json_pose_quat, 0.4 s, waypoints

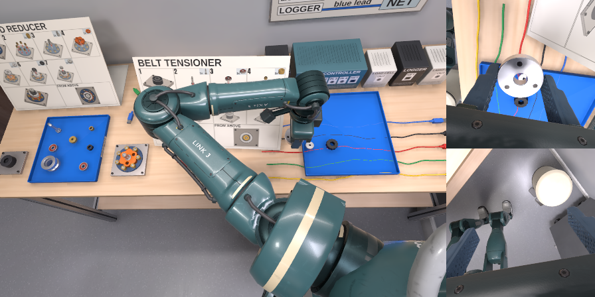R 388 -355 256, 0 0 -100, 0 -100 0, 110. L 320 303 136, 1 -1 -100, 90 44 1, 53. Base. Camera -14 255 790, 28 28 -92, 52 -85 -10
{"right": {"position": [0.388, -0.355, 0.256], "rotation": [0.001, -1.000, 0.000, 0.001], "gripper": 0.110}, "left": {"position": [0.320, 0.303, 0.136], "rotation": [0.006, 0.527, 0.850, 0.000], "gripper": 0.053}, "base": [0.000, 0.000, 0.000]}

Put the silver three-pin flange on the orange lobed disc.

{"right": {"position": [0.388, -0.354, 0.256], "rotation": [0.000, -1.000, 0.000, 0.000]}, "left": {"position": [0.231, 0.426, 0.139], "rotation": [0.002, 0.624, 0.781, 0.001], "gripper": 0.047}}
